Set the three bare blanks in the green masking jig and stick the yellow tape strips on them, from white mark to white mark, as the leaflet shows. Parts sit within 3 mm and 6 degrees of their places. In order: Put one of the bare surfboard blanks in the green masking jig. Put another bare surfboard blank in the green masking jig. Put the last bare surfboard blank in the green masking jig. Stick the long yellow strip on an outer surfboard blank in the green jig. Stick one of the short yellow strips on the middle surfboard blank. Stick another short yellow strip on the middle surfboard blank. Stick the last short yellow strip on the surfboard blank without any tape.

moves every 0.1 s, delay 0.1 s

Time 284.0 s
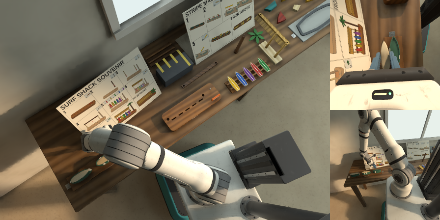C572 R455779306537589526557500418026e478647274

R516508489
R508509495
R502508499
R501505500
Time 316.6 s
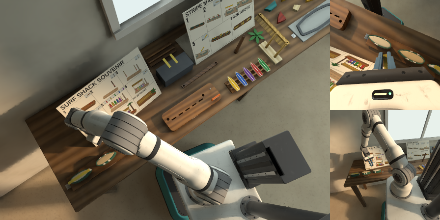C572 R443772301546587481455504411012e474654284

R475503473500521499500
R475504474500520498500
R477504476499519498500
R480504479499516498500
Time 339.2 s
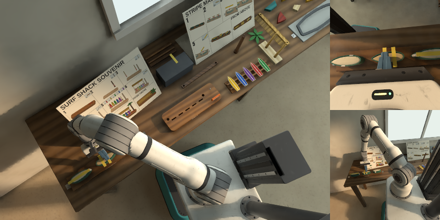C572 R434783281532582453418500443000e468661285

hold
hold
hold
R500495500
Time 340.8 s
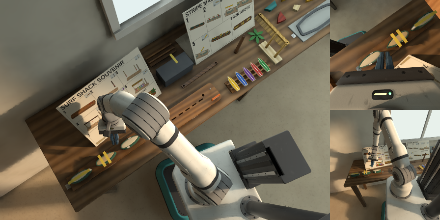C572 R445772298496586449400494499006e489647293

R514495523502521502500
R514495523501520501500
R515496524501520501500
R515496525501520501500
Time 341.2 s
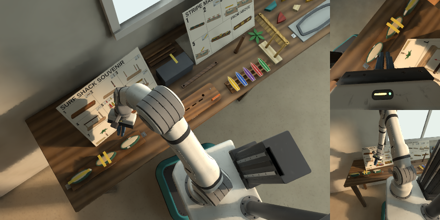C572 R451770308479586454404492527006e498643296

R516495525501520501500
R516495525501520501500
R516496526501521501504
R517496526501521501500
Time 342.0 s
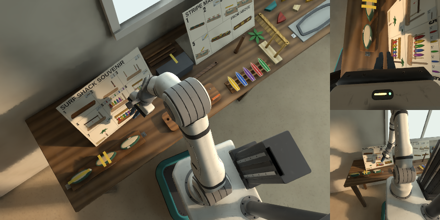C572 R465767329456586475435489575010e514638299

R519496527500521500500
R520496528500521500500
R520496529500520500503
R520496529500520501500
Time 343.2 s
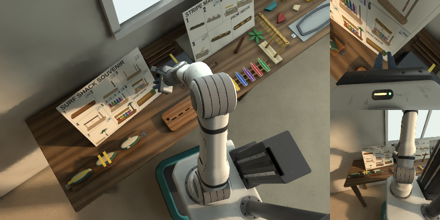C572 R490763365450585516516492598013e530636303

R522500533498520501500
R521500533498521501500
R522501534499521501500
R522502534499521501500
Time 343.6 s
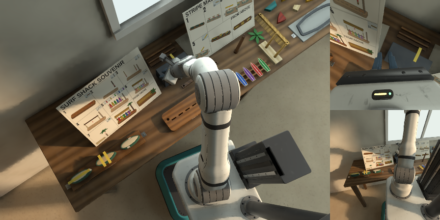C572 R499763378455585527544495590017e533638306

R522503535499520501500
R522503534499520501500
R522504534499520501504
R520503531499518502500
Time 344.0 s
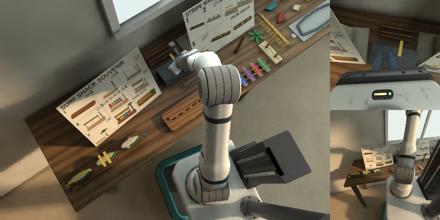C572 R508764392463585537567497574017e535641311

R517503526499516502500
R512501518500511501500
R508501511500507500500
R504500507500504500500
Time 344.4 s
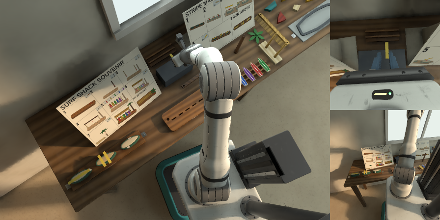C572 R514766402469585543580500559021e536645316

R502500504
R501500502500501500500
hold
hold
hold
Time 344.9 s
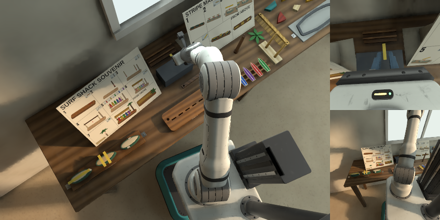C572 R515766403470585543582500557021e537645317

hold
R497503503
R494506507
R489511513
R486514518
R486516518
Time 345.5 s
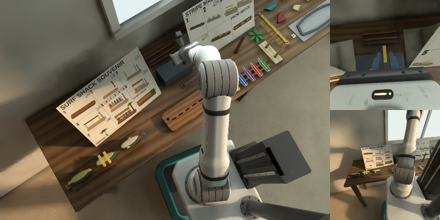C572 R513768406470585543582500557021e535648319

R488516515
R493513509
R497510503
R500506501
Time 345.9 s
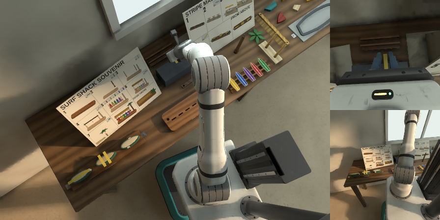C572 R508775412470585543582500557021e532654326

R500504500
hold
hold
hold
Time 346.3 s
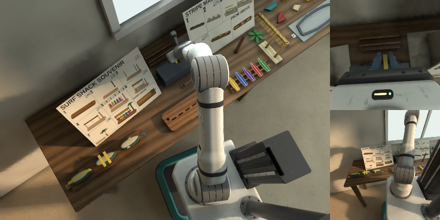C572 R508777412470585543582500557021e532656327

R500500500500500500488
hold
hold
hold
hold
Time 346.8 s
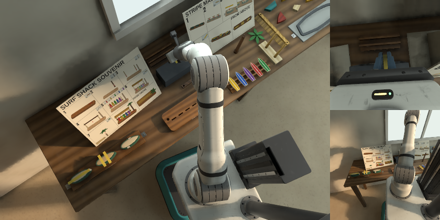C572 R508777412470585543582500557012e532656327

hold
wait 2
R501493499
R501486497500499500500
R499478489500495500500
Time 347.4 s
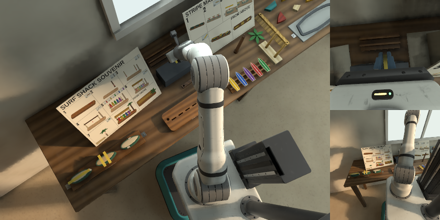C572 R508775412470585543582500557012e532655326

R495476481500490499500
R491479473500485499500
R488486467500482499500
R488492464500480500500
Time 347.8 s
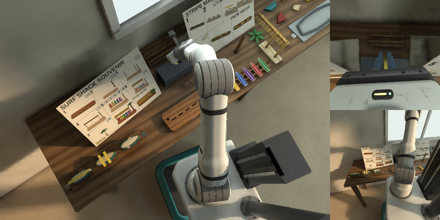C572 R506766404464585538572499569012e533648319

R487494463500479500500
R488496463500479499500
R487497463500479499500
R487499462500479500500
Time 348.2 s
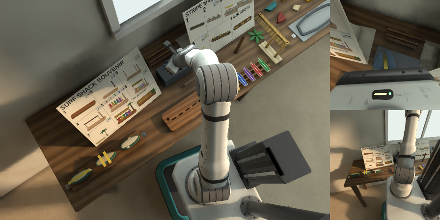C572 R501764389456585527550498587012e534643313

R487499463500479500500
R487501464500479499500
R486501465500479499500
R485503464499479500500
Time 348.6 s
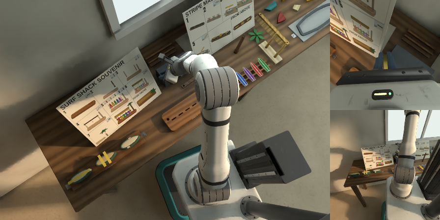C572 R496764374450586514522497597012e533640309

R484503465500479500500
R484504466500479500500
R483504467500480500500
R483504468500480499500
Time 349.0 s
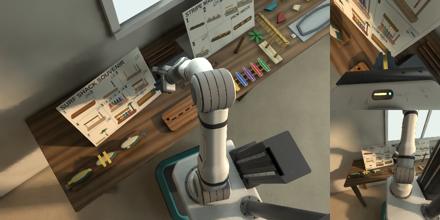C572 R489765360449586499493497600012e530639307

R483504469500479499500
R483505469499479500500
R483506469499479500500
R484506470500480500500
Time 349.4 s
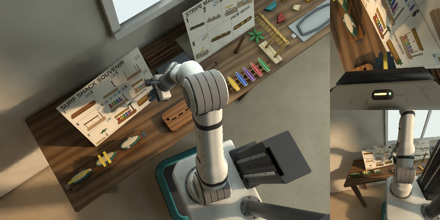C572 R482767347451586484465497593012e526639306

R484505469500479500500
R485505470499479500500
R486505471499479499500
R486505471500480499500
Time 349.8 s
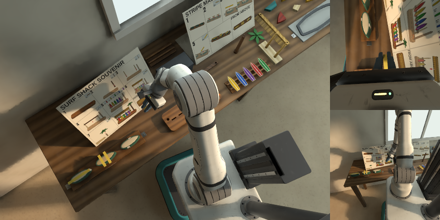C572 R476769335458586471439498579012e520640305

R486505471500480500500
R487505471499479500500
R488505473499479500500
R488505473499480500500
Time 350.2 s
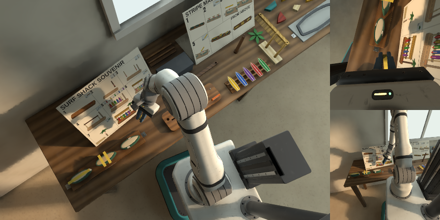C572 R471772323469586460419498558012e513641304

R488505473499480500500
R488505473498479500500
R488505474498480499500
R490504477499482499500
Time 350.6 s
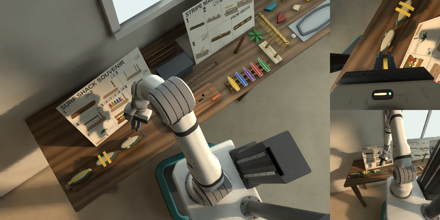C572 R466774312482585451405499532012e505643302

R491503481499484500500
R494502486499488500500
R496502491499493500500
R498501494499496500500
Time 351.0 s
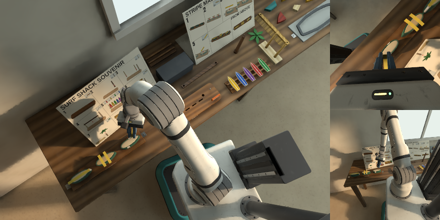C572 R463775305494585448401500513012e499645300

hold
R499500499500499500500
hold
hold
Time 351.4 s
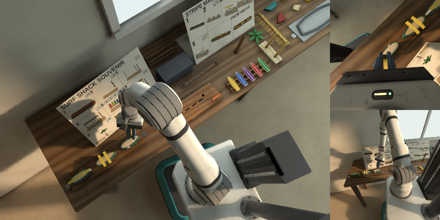C572 R462775304495585447400500510012e497645299

hold
hold
R497502494
R494504487
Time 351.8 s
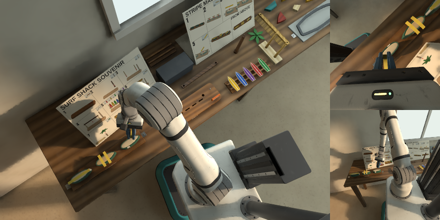C572 R462775303495585447400500510012e497645299

R490509479500499500500
R488512475
R491514479
R496512487
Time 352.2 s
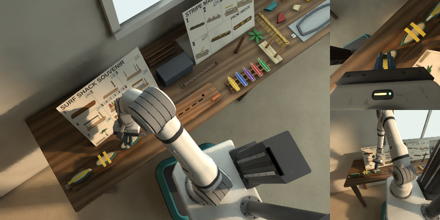C572 R458779295496585447400500509012e493646297

R499509495
R500506498
R500503499
hold
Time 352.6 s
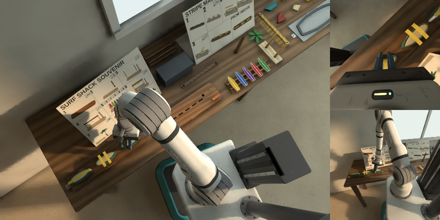C572 R457783293495585447400500509012e490649297

hold
R500500500500500500505
hold
hold
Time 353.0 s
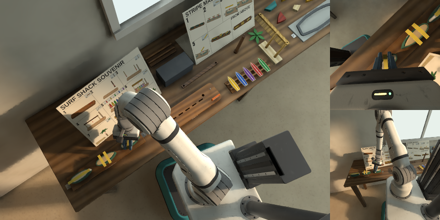C572 R457783293495585447400500509017e490649297

hold
R500499500
R500495500
R500491501500500500492
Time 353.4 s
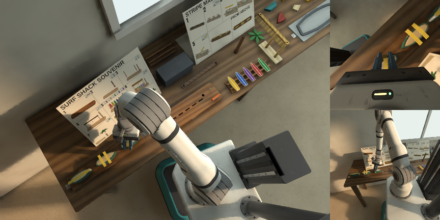C572 R457783293495585447400500509017e490649297

R501492507
R502496514500500500483
R502500516
R501501512
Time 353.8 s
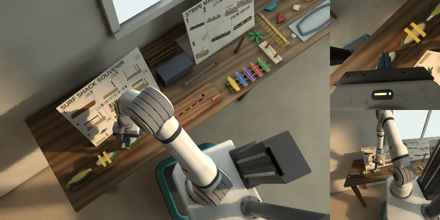C572 R458780296495585447400500509000e492647297

R500501506
R500501504
hold
hold
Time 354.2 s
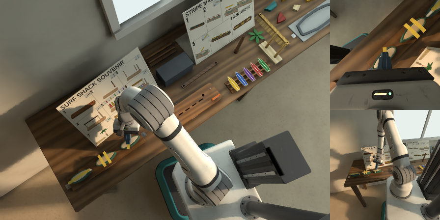C572 R458781299495585447400500509000e492648299

hold
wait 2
R500502498
R500505496
R500506496
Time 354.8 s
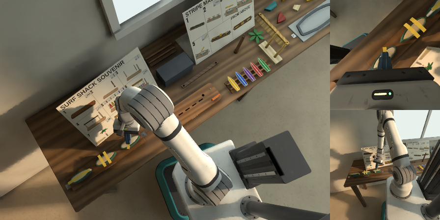C572 R458781299495585447400500509000e492649299

R500505498
hold
hold
hold
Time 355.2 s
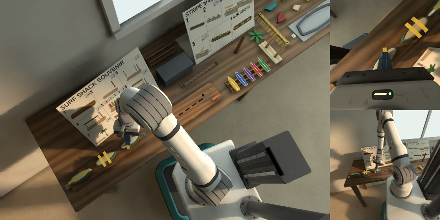C572 R458783298495585447400500509000e491650300

hold
hold
hold
hold
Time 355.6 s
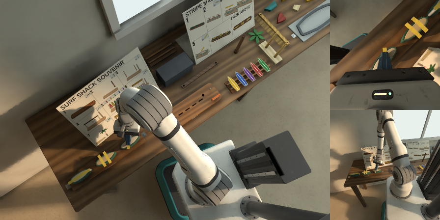C572 R458783298495585447400500509000e491650300

hold
R500500500
R500495500
R501488501500500500514
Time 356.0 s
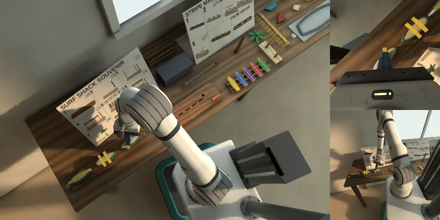C572 R458783298495585447400500509000e491650300

R506477504499500500512
R513469509499500500532
R522465515
R529464519499500500540
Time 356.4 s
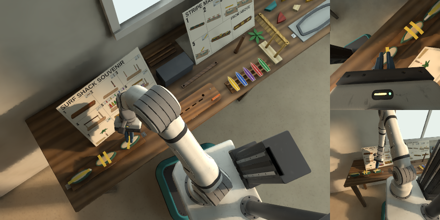C572 R461773300495584447400500509013e496645297

R532464522499500500534
R532465523500500500538
R528470520
R523475515501500499526
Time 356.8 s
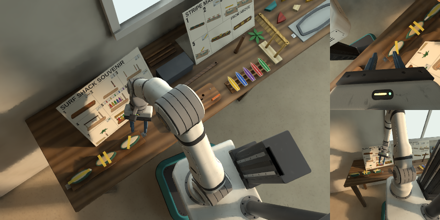C572 R474758309494584446400499510049e510637294

R515483511
R509489507
R505494504
R503497503
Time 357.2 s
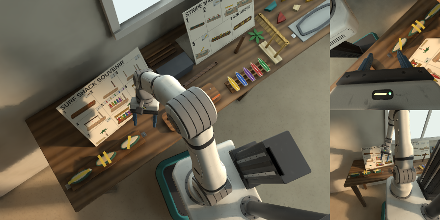C572 R480752313495585447400500510070e516633291

R502498501
hold
hold
hold
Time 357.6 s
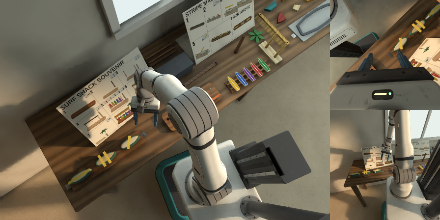C572 R480751314495585447400500509070e517633291

hold
hold
hold
hold
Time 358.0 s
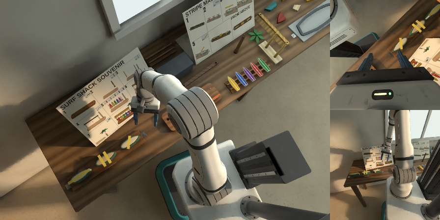C572 R480751314495585447400500509070e517633291

hold
hold
hold
hold
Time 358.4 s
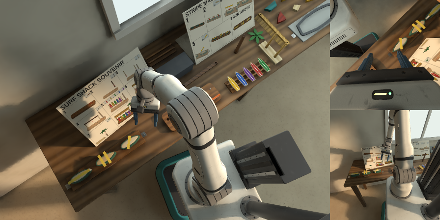C572 R480751314495585447400500509070e517633291

done
